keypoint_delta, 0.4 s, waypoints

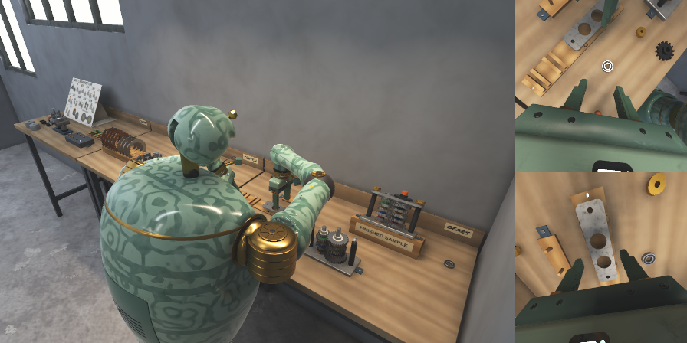R 83 731 1047, 0 100 1, -62 1 -78, 66. L -90 697 1023, 49 87 -8, -14 -1 -99, 50. Base. Camera 1648, -1 49 87, 100 2 0

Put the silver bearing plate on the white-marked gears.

R504541498499500501500500500 L500500500500500500500500500 B500500500
